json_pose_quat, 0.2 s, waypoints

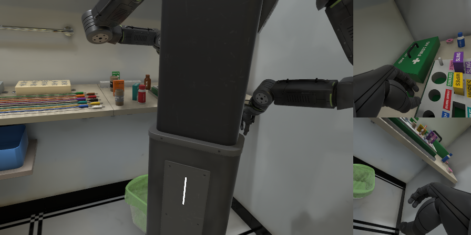R 259 -100 768, 0 0 -100, 91 42 0, 38, tips 13 14 104, 20 65 105, 6 65 105, -8 34 55, -18 33 50. L 506 296 919, 10 -22 -97, -99 -7 -8, 9, tips 12 -29 104, 20 -50 106, 6 -50 105, -9 -34 55, -18 -32 50. Base. Camera -613 -113 1107, 89 30 -35, 34 -94 7
{"right": {"position": [0.259, -0.100, 0.768], "rotation": [0.002, -0.537, -0.844, 0.001], "gripper": 0.038, "thumb": [0.013, 0.014, 0.104], "index": [0.020, 0.065, 0.105], "middle": [0.006, 0.065, 0.105], "ring": [-0.008, 0.034, 0.055], "little": [-0.018, 0.033, 0.050]}, "left": {"position": [0.506, 0.296, 0.919], "rotation": [0.049, 0.722, -0.680, 0.112], "gripper": 0.009, "thumb": [0.012, -0.029, 0.104], "index": [0.020, -0.050, 0.106], "middle": [0.006, -0.050, 0.105], "ring": [-0.009, -0.034, 0.055], "little": [-0.018, -0.032, 0.050]}, "base": [0.000, 0.000, 0.000]}

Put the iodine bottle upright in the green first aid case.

{"right": {"position": [0.259, -0.101, 0.768], "rotation": [0.002, -0.537, -0.844, 0.002], "gripper": 0.039, "middle": [0.005, 0.064, 0.105]}, "left": {"position": [0.507, 0.336, 0.918], "rotation": [0.058, 0.782, -0.606, 0.133], "gripper": 0.008}}
